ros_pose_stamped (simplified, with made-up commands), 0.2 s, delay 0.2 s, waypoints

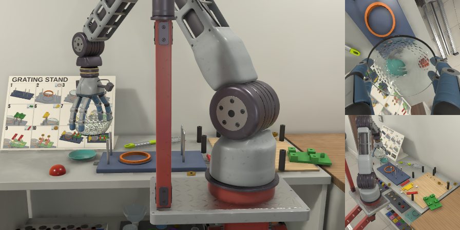R 639 413 989, 0 0 -100, -87 50 0, 126, tips 18 -72 146, 18 70 147, -18 69 147, -18 -71 146. Base. Camera -543 214 1281, 97 -6 -22, -6 -100 0
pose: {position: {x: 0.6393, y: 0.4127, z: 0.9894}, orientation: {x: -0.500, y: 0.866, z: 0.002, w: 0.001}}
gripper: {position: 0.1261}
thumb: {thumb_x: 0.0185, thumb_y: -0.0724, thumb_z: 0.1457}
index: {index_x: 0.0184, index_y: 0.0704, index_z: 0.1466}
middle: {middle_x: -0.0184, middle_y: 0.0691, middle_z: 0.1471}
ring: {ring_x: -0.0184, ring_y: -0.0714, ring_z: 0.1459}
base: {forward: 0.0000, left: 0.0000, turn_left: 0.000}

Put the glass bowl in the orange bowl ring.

pose: {position: {x: 0.6437, y: 0.3123, z: 0.9794}, orientation: {x: -0.500, y: 0.866, z: -0.006, w: -0.002}}
gripper: {position: 0.1122}
thumb: {thumb_x: 0.0183, thumb_y: -0.0628, thumb_z: 0.1486}
index: {index_x: 0.0184, index_y: 0.0503, index_z: 0.1516}
middle: {middle_x: -0.0184, middle_y: 0.0510, middle_z: 0.1511}
ring: {ring_x: -0.0184, ring_y: -0.0454, ring_z: 0.1516}
